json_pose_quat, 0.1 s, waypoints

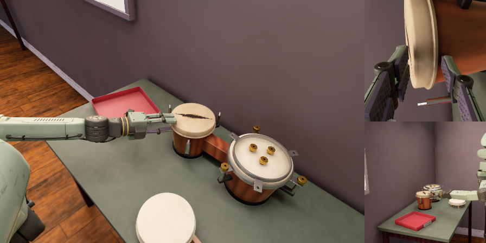R 688 -222 155, 48 -85 -22, -11 19 -97, 41. Base. Camera 122 -303 697, 74 4 -68, 12 -99 7
{"arm": {"position": [0.688, -0.222, 0.155], "rotation": [0.159, -0.202, 0.756, -0.602], "gripper": 0.041}, "base": [0.000, 0.000, 0.000]}

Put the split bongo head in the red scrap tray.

{"arm": {"rotation": [0.160, -0.198, 0.758, -0.601], "gripper": 0.026}}
